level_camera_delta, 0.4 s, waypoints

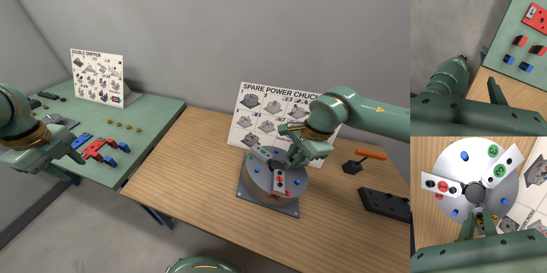R 299 391 266, 0 100 -1, -15 1 99, 20. L -373 341 199, 0 100 -1, 18 1 98, 42. Base. Camera 537, 0 72 69, 100 0 0

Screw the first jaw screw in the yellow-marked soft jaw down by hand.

R500500500500439500480 L500500500 B500500500
